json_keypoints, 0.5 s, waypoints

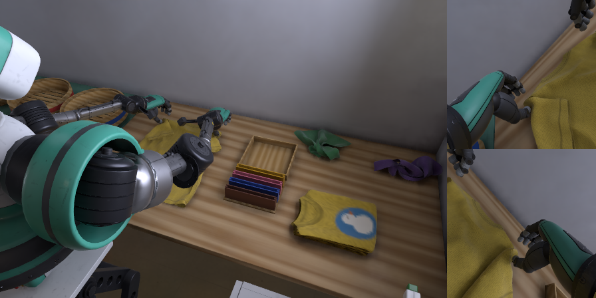R 724 -121 879, 33 -1 -94, 92 24 32, 34, tips 15 23 124, 21 72 126, 4 72 125, -12 70 122, -27 72 109. L 729 116 882, 34 -1 -94, -90 28 -33, 33, tips 15 -24 124, 21 -71 125, 4 -72 125, -13 -69 122, -28 -71 109. Base. Camera -257 -536 1680, 71 29 -65, 35 -94 -3
{"right": {"points": [684.6, -119.7, 992.1, 699.4, -127.5, 870.2, 748.6, -114.5, 887.2], "thumb": [15.1, 23.2, 124.0], "index": [21.1, 71.6, 125.6], "middle": [4.1, 72.2, 125.0], "ring": [-12.4, 70.4, 121.7], "little": [-27.2, 72.3, 109.1]}, "left": {"points": [688.1, 117.6, 994.8, 705.0, 123.3, 873.2, 752.4, 108.4, 890.5], "thumb": [15.4, -23.9, 123.9], "index": [21.0, -70.5, 125.4], "middle": [4.3, -72.4, 125.3], "ring": [-12.5, -69.0, 121.5], "little": [-27.8, -71.3, 109.5]}, "base": [0.0, 0.0, 0.000]}

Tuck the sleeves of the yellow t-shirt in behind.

{"right": {"points": [646.5, -144.4, 1091.8, 647.5, -156.9, 969.4, 695.2, -133.3, 979.4], "thumb": [15.1, 22.2, 124.0], "index": [21.1, 71.0, 125.8], "middle": [4.1, 70.5, 124.3], "ring": [-12.4, 72.4, 121.7], "little": [-27.2, 74.3, 109.0]}, "left": {"points": [647.3, 109.5, 1089.4, 641.0, 114.5, 966.7, 693.3, 102.7, 975.5], "thumb": [15.4, -21.9, 124.2], "index": [21.0, -71.5, 125.4], "middle": [4.3, -71.8, 125.5], "ring": [-12.5, -72.0, 121.5], "little": [-27.9, -74.3, 109.4]}}
